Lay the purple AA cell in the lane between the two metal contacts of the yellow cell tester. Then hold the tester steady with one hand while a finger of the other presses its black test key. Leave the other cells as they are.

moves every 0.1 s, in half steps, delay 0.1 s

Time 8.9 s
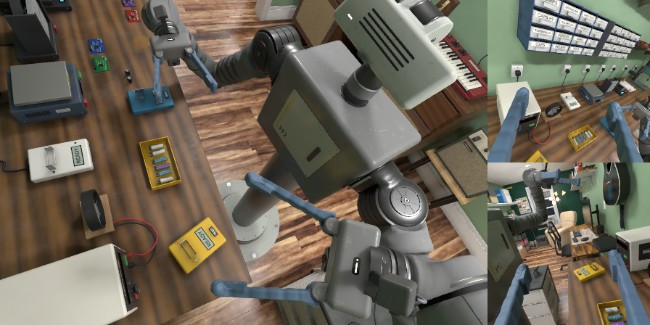C562 R496627352536507407407504464124e517690432 L516581264409529531526482595124e614618195

hold
Re505490522
Re513472559
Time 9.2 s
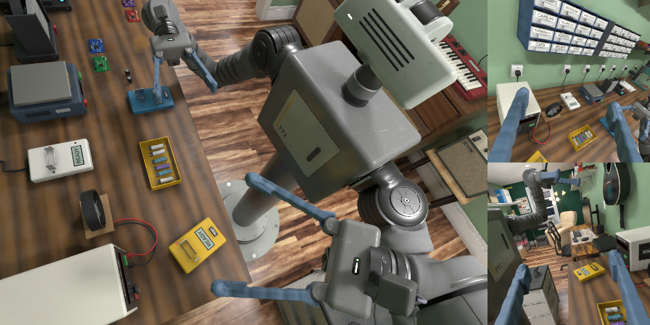C562 R496627352536507407407504464124e517690432 L516581264409529531526482595124e614618195

Re519452590
Re524436603
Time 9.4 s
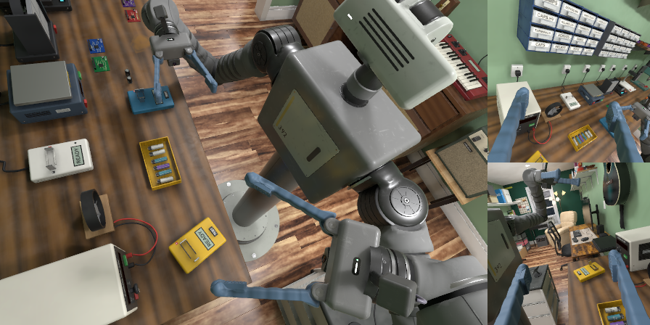C562 R496627352536507407407504464124e518689435 L516581264409529531526482595124e614618195

Re523426605
Re522418602
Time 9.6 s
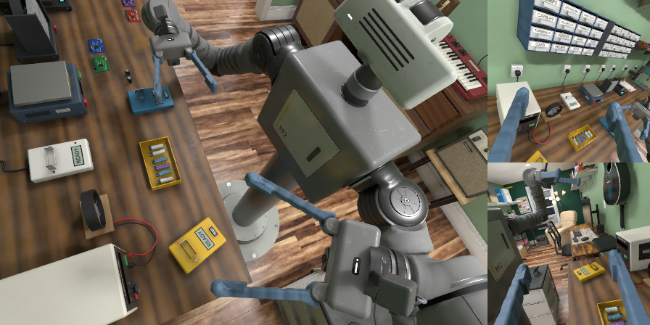C562 R496627352537507407407504464124e519684443 L516581264409529531526482595124e614618195

Re521412595
Re518408587
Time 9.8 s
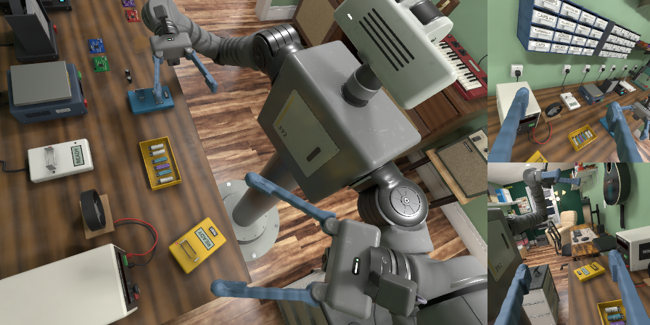C562 R496627352537507407407504464124e522674455 L516581264409529531526482595124e614618195

Re513424565
hold
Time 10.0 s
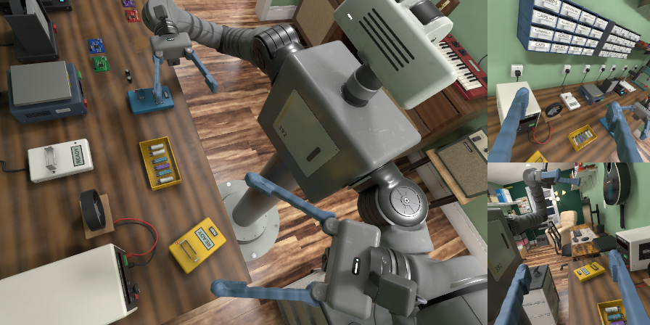C562 R496627352537507407407504464124e522670459 L516581264409529531526482595124e614618195

hold
hold
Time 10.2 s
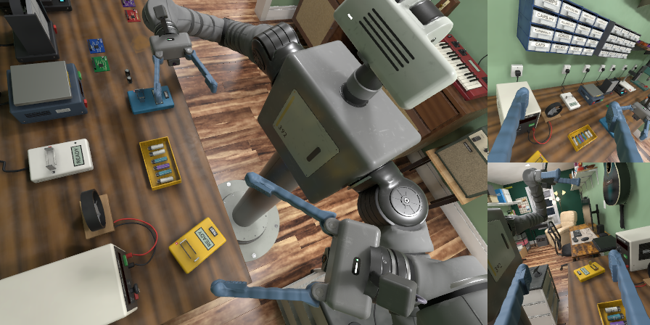C562 R496627352536507407407504464124e523665463 L516581264409529531526482595124e614618195

hold
R491498516500500500460 L489524515499498497460
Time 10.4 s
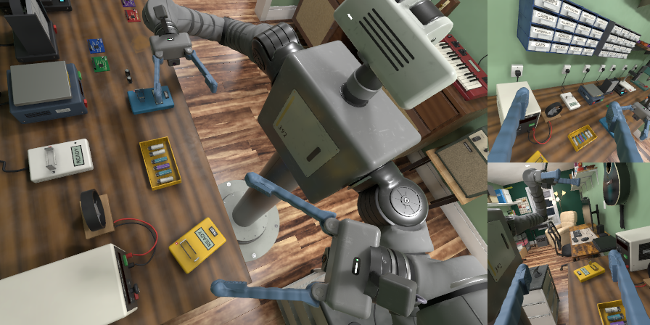C562 R496627352536507407407504464124e523664464 L516581264409529531526482595124e614618195

R482494531500500500460 L472548529498494495460
R471492550500500500460 L444566541498490490460
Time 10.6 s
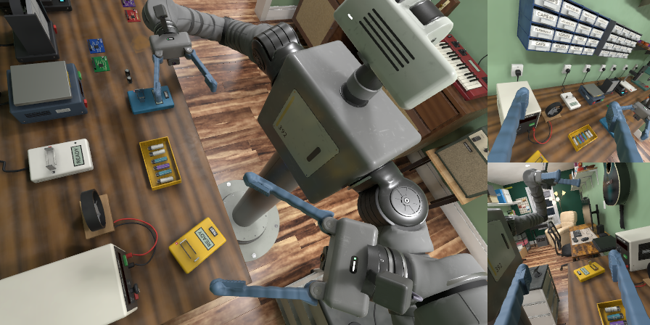C562 R495626353536507407407504464124e523664464 L515583265409530530526482595124e613618195

R465490559500500500460 L418572546497488488500
R467490558500500500460 L406578552497486488460
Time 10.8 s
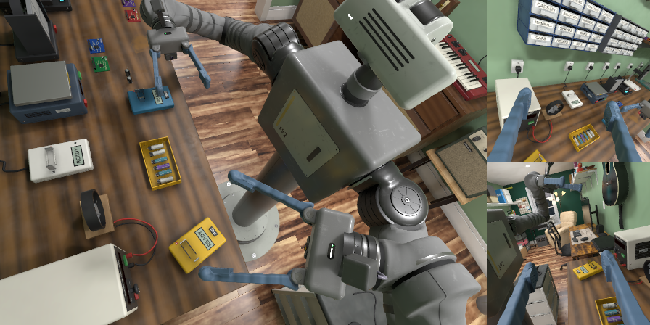C562 R493626357536507407407504464090e524664464 L510589269409532527522482596106e608618195

R472492549500500500460 L405586560497486488460
R483494534500500500460 L414592569497486488460
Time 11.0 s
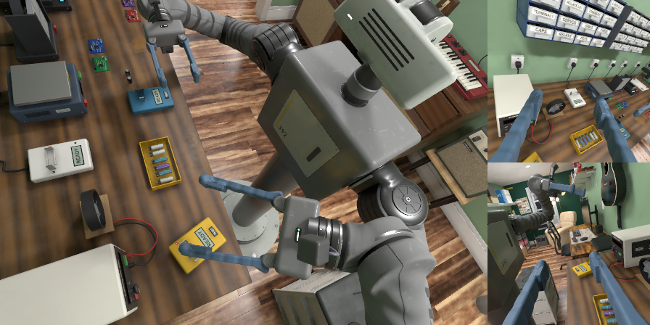C562 R490625362536507407407504464054e524664464 L502595273410536524518482597084e598617196

R490496517500500500460 L423596575496486489460
R497498507500500500472 L433602580496488489460
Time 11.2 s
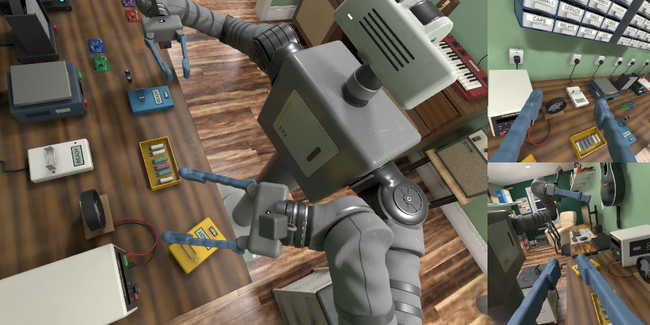C562 R489625365536507407407504464020e525663465 L495602278410539520514482597079e588617198

L443604582496488489460
L458604580496488489464e393492553
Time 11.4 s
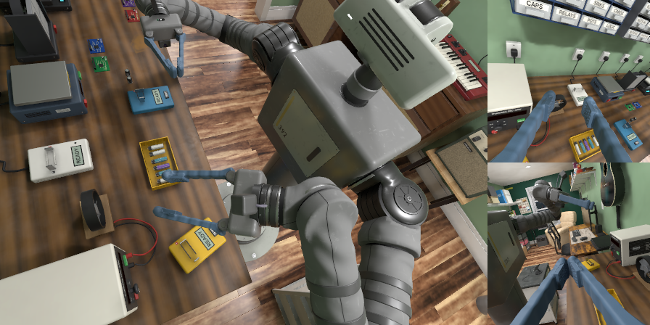C562 R488624365536507407407504464000e525663465 L490611285411542516510483598044e577616201

L468600580498488490500e417430548
L481596577498490490500e440352550
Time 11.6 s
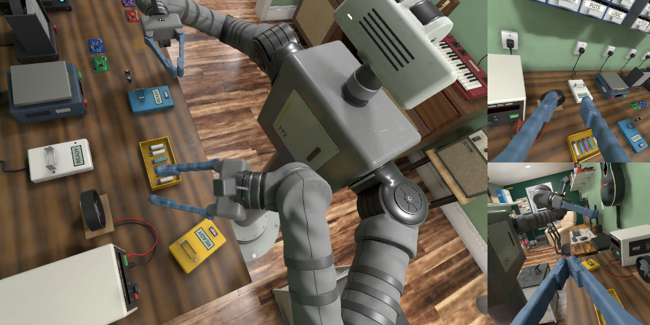C562 R488624365536507407407504464000e525663465 L486619291412545513506484598026e568617205

L490596572498490490500e455284570
L499600565496490489500e458246613
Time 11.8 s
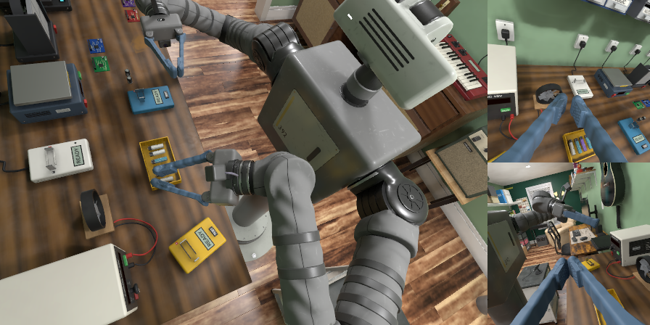C562 R488624365536507407407504464000e525663465 L484627298412547510503484599007e562608209

L509606559497488488500e457236669
L519612550496486485500e452268713
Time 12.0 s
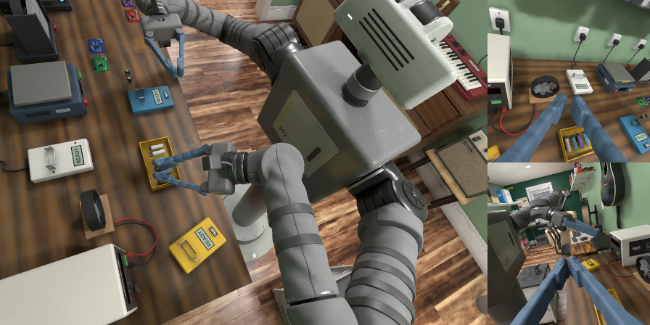C562 R488624365536507407407504464000e525663465 L484635305413548508501485599007e558589217

L533618543495482482500e440350712
L544622539496478480500e423438687
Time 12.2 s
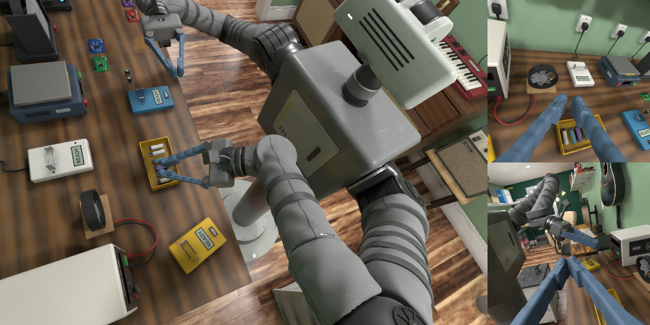C562 R488624365536507407407504464000e525663465 L486644309414551505497486599007e553568232

L550628540495476476500e412506658
L551628543494472473500
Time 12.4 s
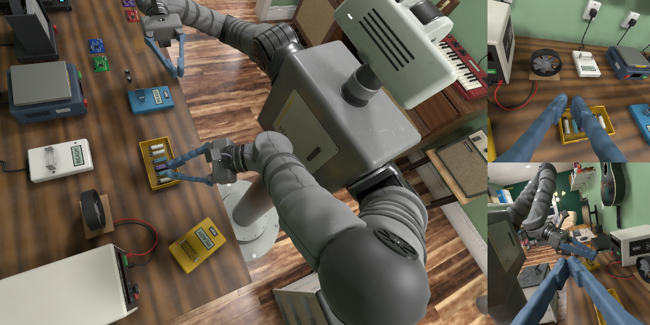C562 R488624365536507407407504464000e525663465 L489654312417556499490488599007e548560249

L530622546492470470500
L506610549492468468500
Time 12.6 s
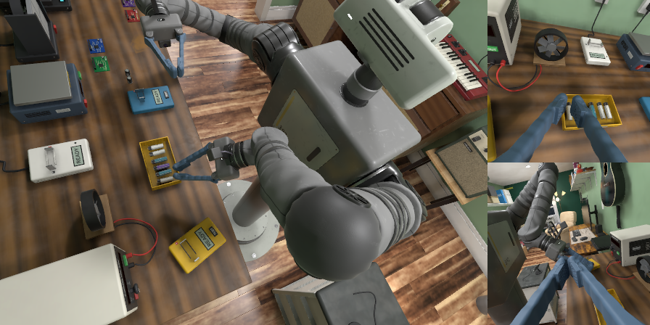C562 R488624365536507407407504464000e525663465 L494666317423563490479491597007e537565266

L487588543492470470500
L481562533494474473500
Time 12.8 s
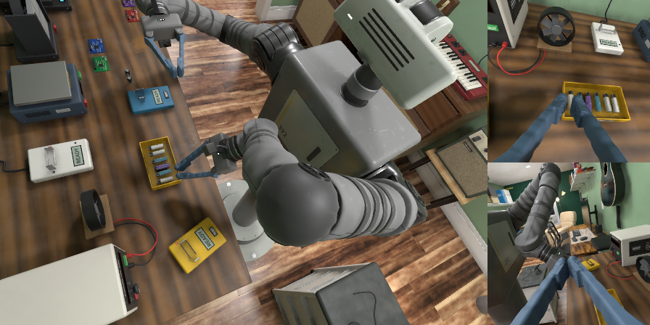C562 R488624365536507407407504464000e525663465 L493673320428568483472495596007e533569270

L487534520497484483500
hold
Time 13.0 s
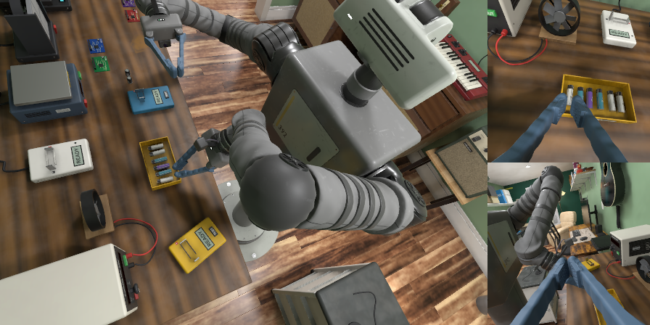C562 R488624365536507407407504464000e525663465 L491678322435572477465499594007e530574275

hold
hold
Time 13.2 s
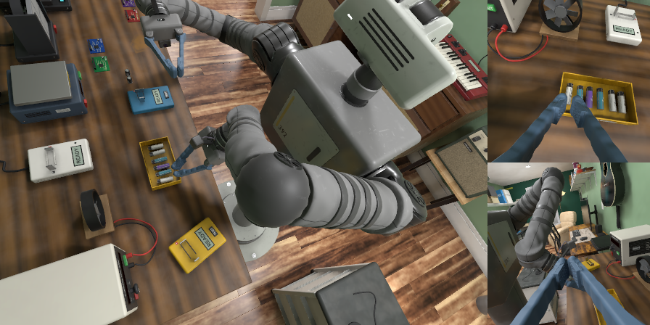C562 R488624365536507407407504464000e525663465 L491679323437574475463500593007e529576276

hold
L476504514
L454510525
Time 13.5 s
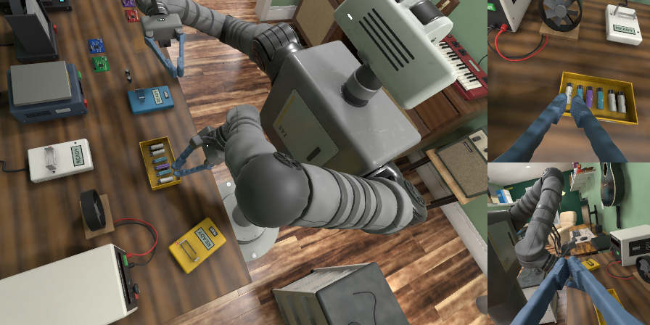C562 R488624365536507407407504464000e525663465 L491679323437574475463500593007e529576276

L430524539500502500500
L423536540
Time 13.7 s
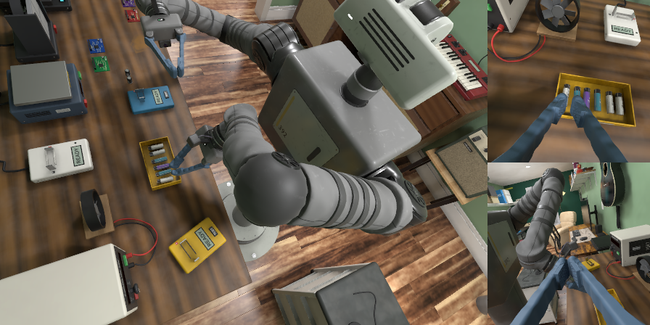C562 R488624365536507407407504464000e525663465 L487680325437574475463500593007e527578278

L438542531500504500500
L458540521e486534522
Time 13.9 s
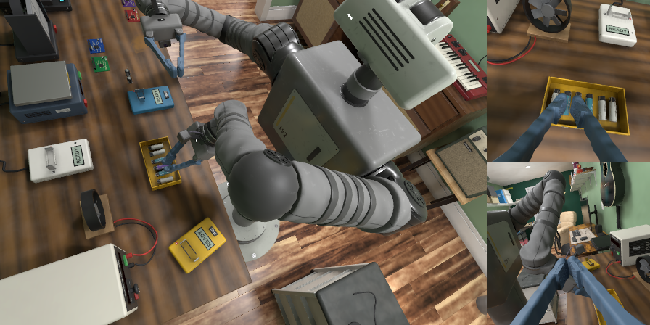C562 R488624365536507407407504464000e525663465 L482682328437574475463500593007e526581280

L479536508
L489530504
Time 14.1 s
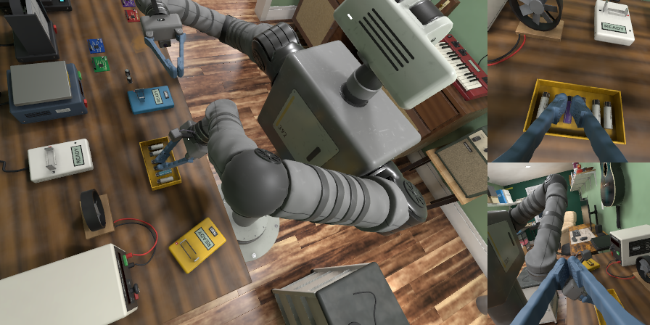C562 R488624365536507407407504464000e525663465 L478686330437574476464500593007e525584282

L497520501
hold
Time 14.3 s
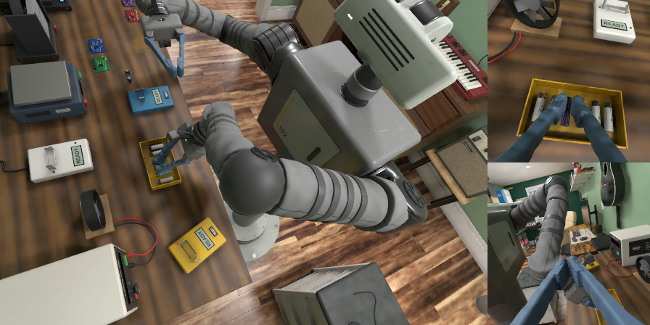C562 R488624365536507407407504464000e525663465 L477688330437574476465500594007e524586283

hold
hold
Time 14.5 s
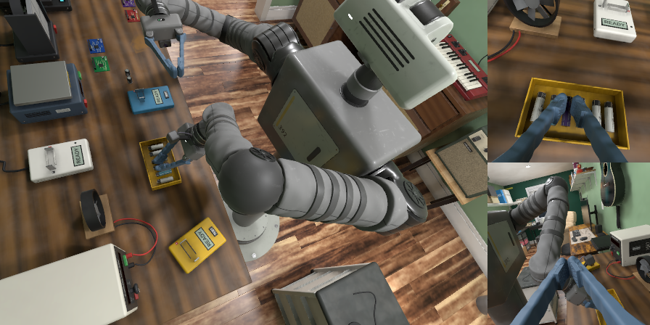C562 R488624365536507407407504464000e525663465 L476689330437574476465500594007e524586283

hold
L502504496
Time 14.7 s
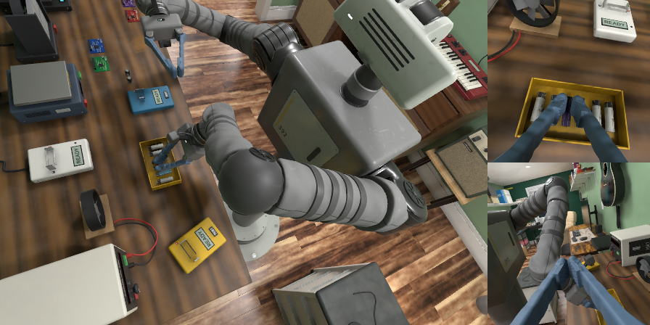C562 R488624365536507407407504464000e525663465 L476689330437574476465500594007e524586283

L504504491
L506502487
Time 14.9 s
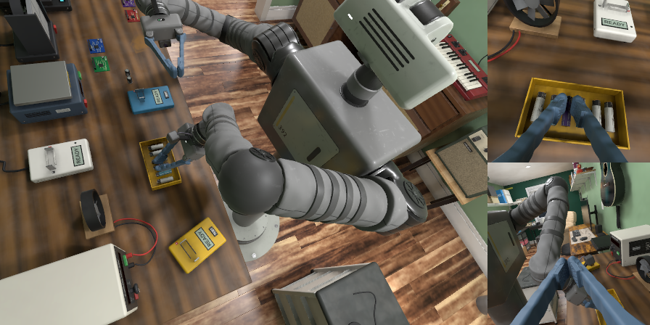C562 R488624365536507407407504464000e525663465 L476689330437574476465500594007e524586283

L507504485
L505504489
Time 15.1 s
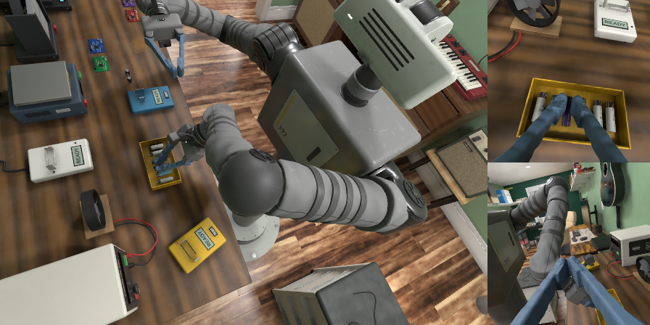C562 R488624365536507407407504464000e525663465 L477689329437574477465500594007e524586282

L502504495500500500497
L498504504
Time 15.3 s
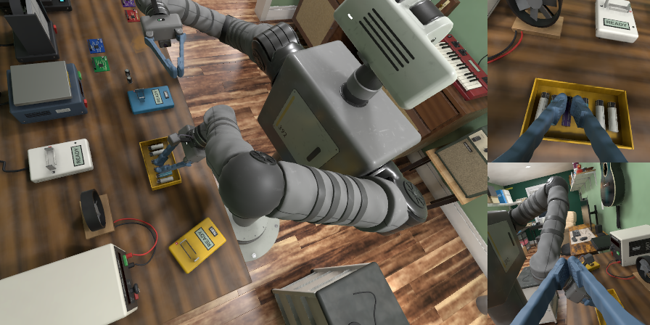C562 R488624365536507407407504464000e525663465 L477689329436574477465500594007e524586281

L493504515
L491504525
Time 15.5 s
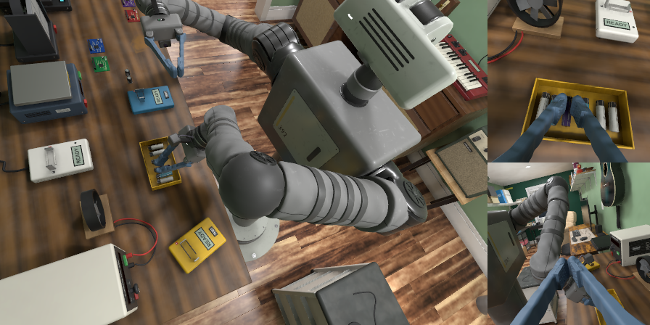C562 R488624365536507407407504464000e525663465 L477689329436574477465499594007e524586281

L490506526e493518516
L495508522499500497508e493520510
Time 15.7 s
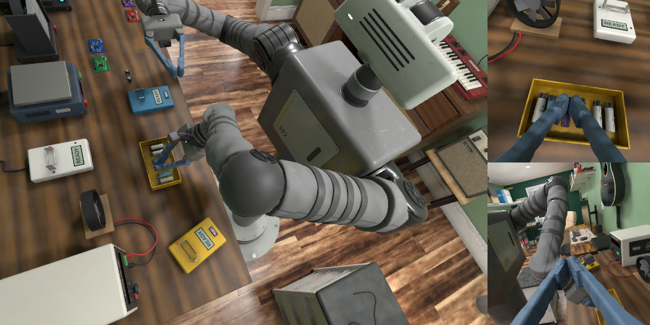C562 R489624365536507407407504464000e525663465 L476688330436573476465499594000e524586282

L497508512
L502508496
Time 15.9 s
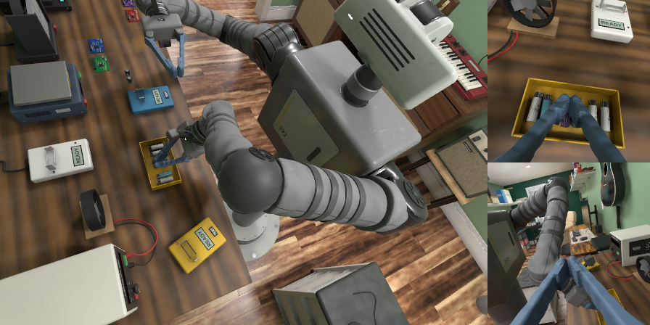C562 R488624365536507407407504464000e525663465 L476688332437574476465500594000e524587283

L507506485e497512477
hold
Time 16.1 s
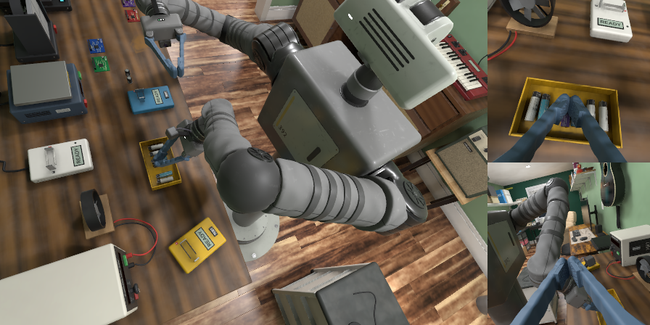C562 R488624365536507407407504464000e525663465 L476688332437574476465500594000e523587283

L502506490
hold
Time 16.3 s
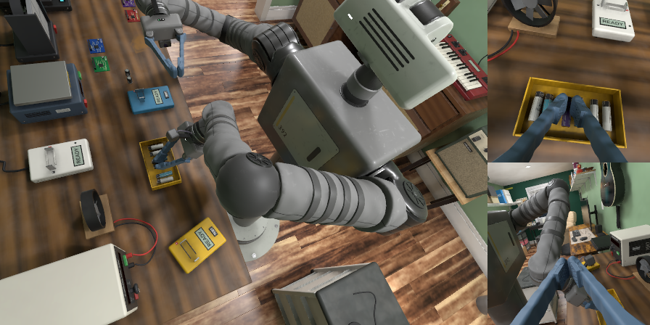C562 R488624365536507407407504464000e525663465 L476688331437574476465500594006e523588281

hold
L502502496500500500500
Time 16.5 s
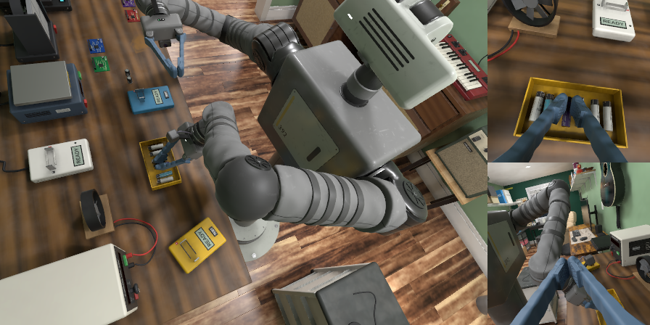C562 R488624365536507407407504464000e525663465 L476688331437574476465500594006e523589281

hold
hold
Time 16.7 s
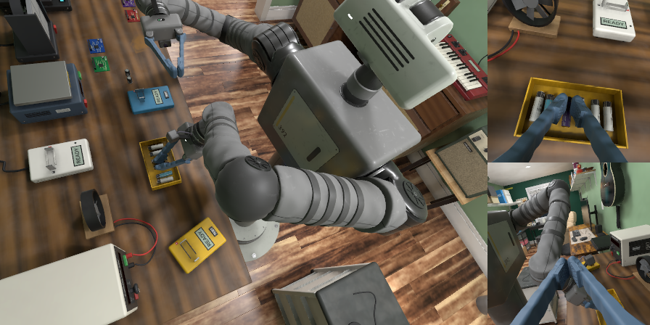C562 R488624365536507407407504464000e525663465 L476688331437574476465500594006e523589281

hold
L501502498500500500509
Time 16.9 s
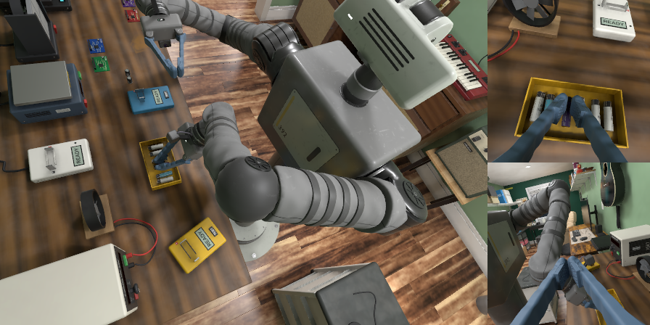C562 R488624365536507407407504464000e525663465 L477688331437574477465500594006e523589280

hold
hold
hold
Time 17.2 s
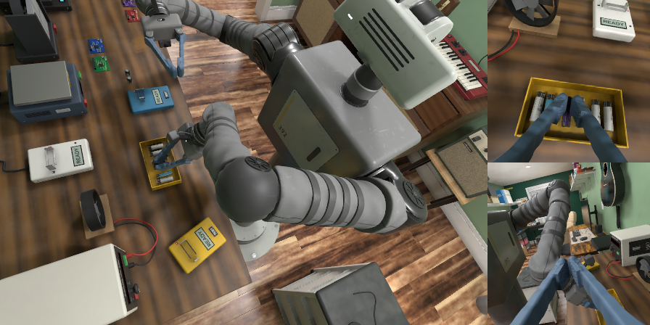C562 R488624365536507407407504464000e525663465 L477688331437574477465500594008e523589280

hold
hold
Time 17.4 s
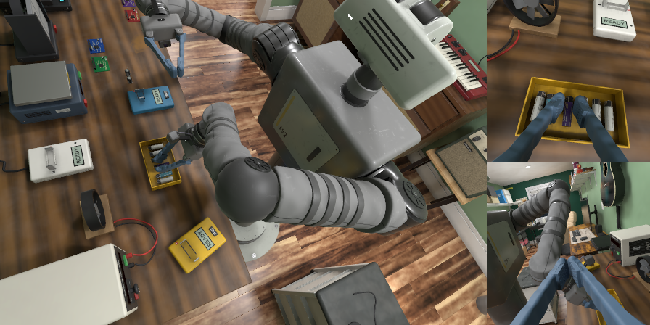C562 R488624365536507407407504464000e525663465 L477689330437574477465500594015e523589280

L500500500
L498504499
L498510499
L500514500
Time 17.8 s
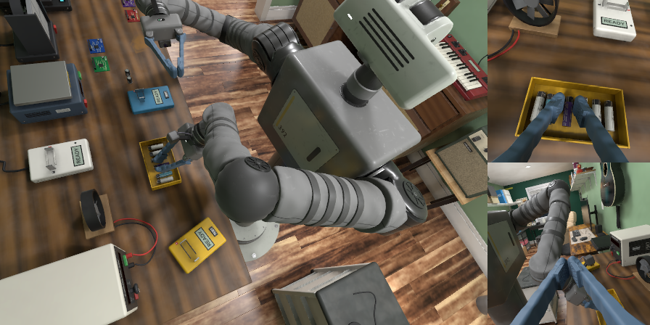C562 R488624365536507407407504464000e525663465 L477689330437574477465500594015e523589280

L500518500
L499516502
